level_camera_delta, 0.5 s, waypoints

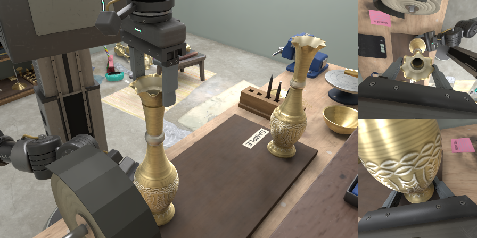R -40 561 484, 83 45 -32, -36 0 -93, 76. L -38 264 483, 0 100 0, -64 0 77, 74. Camera 596, 1 56 83, 100 -2 0

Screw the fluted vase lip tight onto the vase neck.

R501500500500500500490 L500501500500628500498
